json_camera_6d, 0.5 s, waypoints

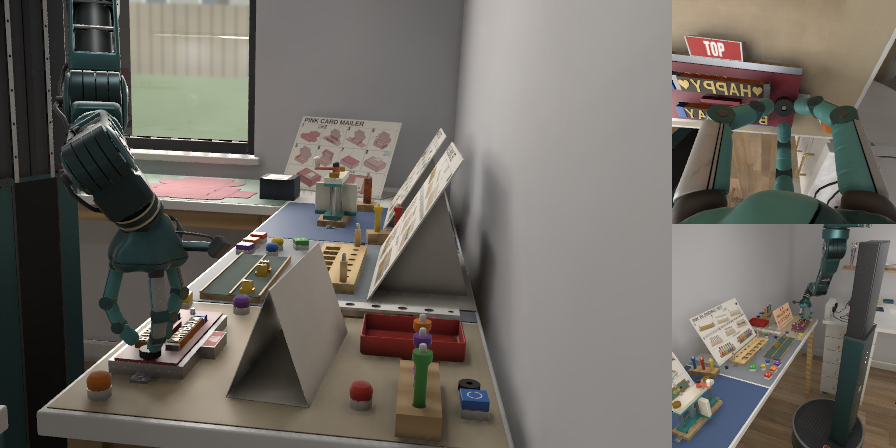R -242 143 858, -3 98 20, -52 16 -84, 29, tips 0 -23 152, 20 11 152, -20 11 152. Base. Camera 372, 4 -98 -20
{"arm": {"position": [-0.242, 0.143, 0.858], "rotation": [0.856, 0.132, -0.499, -0.515, 0.156, -0.843], "gripper": 0.029, "thumb": [0.000, -0.023, 0.152], "index": [0.020, 0.011, 0.152], "middle": [-0.020, 0.011, 0.152]}, "base": [0.000, 0.000, 0.000]}

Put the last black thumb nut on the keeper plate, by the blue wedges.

{"arm": {"position": [-0.169, 0.065, 0.884], "rotation": [0.436, 0.195, -0.878, -0.899, 0.053, -0.435], "gripper": 0.036, "thumb": [0.000, -0.026, 0.152], "index": [0.023, 0.013, 0.152], "middle": [-0.023, 0.013, 0.152]}, "base": [0.000, 0.000, 0.000]}
